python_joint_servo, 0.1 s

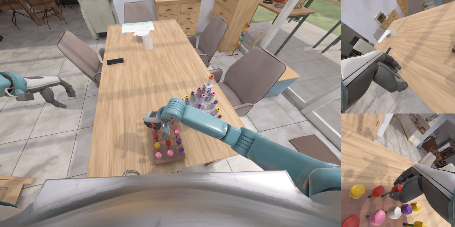R joints 39 12 -64 101 34 -68 5, 374 74 142, 0 0 -100, 43 90 0, 20, tips 16 28 124, 21 63 125, 5 63 125. L joints 52 93 -52 123 70 -52 32, 419 401 319, 0 0 -100, -99 10 0, 41, tips 15 -19 124, 21 -75 126, 4 -75 125. Torso joints 389. Base. Head -2 57. Camera 112 -2 672, 54 -2 -84, -4 -100 0
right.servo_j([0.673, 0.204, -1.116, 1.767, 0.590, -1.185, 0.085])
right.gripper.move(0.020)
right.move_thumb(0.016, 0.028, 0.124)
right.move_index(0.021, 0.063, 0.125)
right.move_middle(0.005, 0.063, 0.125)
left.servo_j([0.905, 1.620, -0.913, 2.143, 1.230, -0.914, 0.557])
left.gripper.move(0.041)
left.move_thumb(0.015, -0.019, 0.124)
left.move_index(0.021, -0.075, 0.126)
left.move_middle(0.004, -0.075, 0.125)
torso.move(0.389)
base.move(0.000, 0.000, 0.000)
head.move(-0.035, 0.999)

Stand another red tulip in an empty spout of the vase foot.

right.servo_j([0.713, 0.199, -1.075, 1.876, 0.590, -1.320, 0.176])
right.gripper.move(0.005)
right.move_thumb(0.016, 0.039, 0.122)
right.move_index(0.022, 0.059, 0.124)
right.move_middle(0.005, 0.057, 0.122)
left.gripper.move(0.042)
left.move_index(0.021, -0.076, 0.126)
left.move_middle(0.004, -0.076, 0.125)
